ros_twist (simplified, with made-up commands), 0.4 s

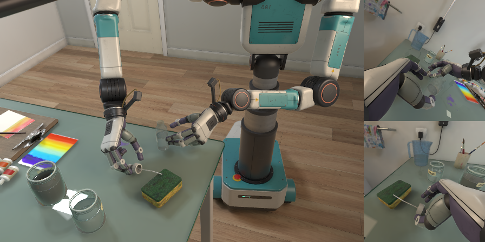R 541 -421 35, 21 52 -83, 93 -38 0, 44, tips 15 18 122, 23 78 123, 7 74 123, -8 31 78, -18 32 70. L 436 -320 64, 0 -94 -35, -100 0 0, 54, tips 15 -13 122, 23 -84 123, 6 -81 123, -9 -31 78, -18 -32 71. Camera 1131 -188 637, -79 -12 -60, -11 99 -5

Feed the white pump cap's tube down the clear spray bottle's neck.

right_twist: {linear: {x: 0.001, y: 0.000, z: -0.031}, angular: {x: 0.00, y: 0.00, z: 0.00}}
right_gripper: {position: 0.031}
right_thumb: {thumb_x: 0.001, thumb_y: 0.011, thumb_z: 0.000}
right_index: {index_x: 0.000, index_y: -0.019, index_z: 0.000}
right_middle: {middle_x: 0.000, middle_y: -0.017, middle_z: 0.000}
right_ring: {ring_x: 0.000, ring_y: 0.000, ring_z: 0.000}
right_little: {little_x: 0.000, little_y: 0.000, little_z: 0.000}
left_twist: {linear: {x: -0.002, y: -0.063, z: -0.011}, angular: {x: -0.02, y: 0.00, z: 0.00}}
left_gripper: {position: 0.044}
left_thumb: {thumb_x: 0.000, thumb_y: -0.008, thumb_z: 0.000}
left_index: {index_x: 0.000, index_y: 0.012, index_z: 0.000}
left_middle: {middle_x: 0.000, middle_y: 0.015, middle_z: 0.000}
left_ring: {ring_x: 0.000, ring_y: 0.000, ring_z: 0.000}
left_little: {little_x: 0.000, little_y: 0.000, little_z: 0.000}
